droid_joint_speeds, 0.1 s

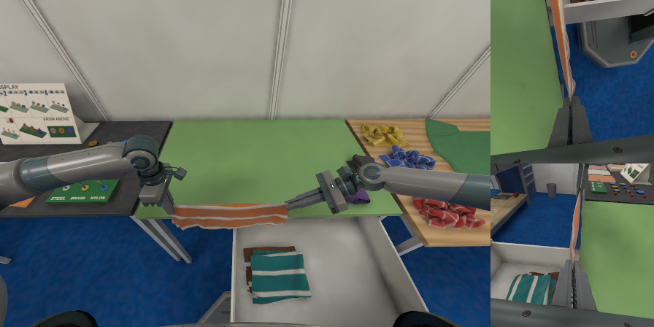R joints 71 65 -102 119 130 -34 -73, 439 -150 910, -6 84 -54, 100 2 -9, 3. L joints 65 54 -79 130 77 -93 -16, 432 256 891, -8 0 -100, -100 -1 8, 3. Torso joints 743. Base. Head 0 48. Camera 133 0 1466, 67 0 -75, 0 -100 0

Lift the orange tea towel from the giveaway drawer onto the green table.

[0.04, -0.20, 0.08, -0.35, 0.12, -0.28, 0.08, 1.00, 0.07, -0.15, 0.02, -0.47, 0.22, -0.08, -0.31, 1.00, 0.000, 0.000, 0.000, 0.00, 0.00, 0.00]
